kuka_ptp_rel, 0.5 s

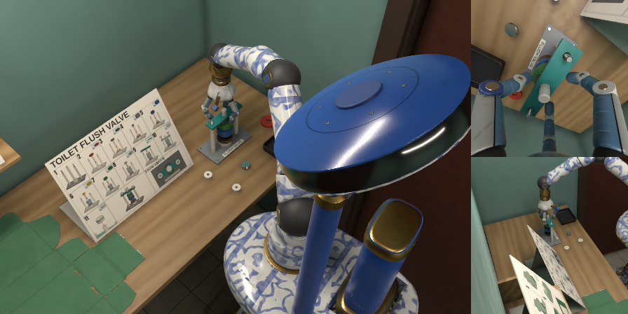R joints 48 49 26 77 -23 60 -12, 530 -301 150, -1 0 -100, 99 -11 -1, 63, tips 0 -40 147, 34 19 147, -35 20 147. Torso joints 582. Base. Camera -244 680 1472, 37 -50 -78, -80 -59 0

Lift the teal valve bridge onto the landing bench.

GRIP(40.9)
SET_thumb({thumb_x 0.0, thumb_y 11.0, thumb_z 0.1})
SET_index({index_x -9.9, index_y -5.7, index_z 0.0})
SET_middle({middle_x 9.9, middle_y -5.7, middle_z 0.0})
